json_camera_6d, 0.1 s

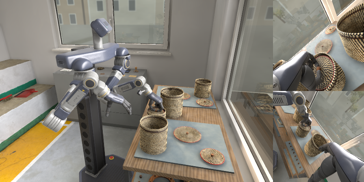R -99 116 990, 4 92 40, 96 -15 24, 96, tips 15 -12 123, 21 106 124, 4 106 125, -13 107 122, -28 104 102. L 137 143 1276, 6 93 36, -95 -7 32, 2, tips 17 -34 106, 18 -58 108, 7 -45 63, -10 -43 56, -22 -42 51. Base. Camera 752, -1 -92 -39
{"right": {"position": [-0.099, 0.116, 0.990], "rotation": [-0.282, -0.374, 0.884, 0.959, -0.148, 0.243], "gripper": 0.096, "thumb": [0.015, -0.012, 0.123], "index": [0.021, 0.106, 0.124], "middle": [0.004, 0.106, 0.125], "ring": [-0.013, 0.107, 0.122], "little": [-0.028, 0.104, 0.102]}, "left": {"position": [0.137, 0.143, 1.276], "rotation": [-0.318, 0.357, -0.878, -0.946, -0.065, 0.317], "gripper": 0.002, "thumb": [0.017, -0.034, 0.106], "index": [0.018, -0.058, 0.108], "middle": [0.007, -0.045, 0.063], "ring": [-0.010, -0.043, 0.056], "little": [-0.022, -0.042, 0.051]}, "base": [0.000, 0.000, 0.000]}

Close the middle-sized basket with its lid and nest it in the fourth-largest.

{"right": {"position": [-0.099, 0.116, 0.989], "rotation": [-0.282, -0.373, 0.884, 0.959, -0.147, 0.243], "gripper": 0.096, "thumb": [0.015, -0.012, 0.123], "index": [0.021, 0.106, 0.124], "middle": [0.004, 0.106, 0.125], "ring": [-0.013, 0.107, 0.122], "little": [-0.028, 0.104, 0.102]}, "left": {"position": [0.138, 0.143, 1.275], "rotation": [-0.318, 0.357, -0.878, -0.946, -0.066, 0.316], "gripper": 0.005, "thumb": [0.017, -0.031, 0.107], "index": [0.019, -0.061, 0.108], "middle": [0.007, -0.044, 0.063], "ring": [-0.011, -0.043, 0.055], "little": [-0.022, -0.042, 0.051]}, "base": [0.000, 0.000, 0.000]}
